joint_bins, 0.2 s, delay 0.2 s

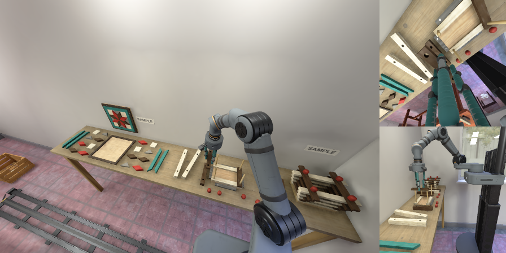R joints 13 -48 38 93 -15 57 19, 543 198 185, 0 0 -100, 2 -100 0, 40. Torso joints 875. Base. Camera 22 192 869, 74 21 -64, 27 -96 0

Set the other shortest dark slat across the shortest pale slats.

136 131 124 132 129 127 120 62 128 128 128 128
